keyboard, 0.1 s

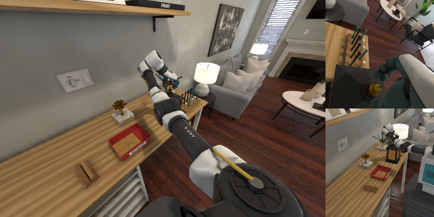R 51 354 667, 1 100 3, 95 -2 31, 40, tips 9 19 124, 25 73 125, 8 76 125, -10 40 60, -22 39 54. Base. Head -37 38. Camera 625, 0 62 78, 100 0 0

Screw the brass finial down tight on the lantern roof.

> r15 s3 i3 q4 l1 z17 thumb 1 1 0 index 0 -2 0 ring 0 0 2 little 1 -1 2
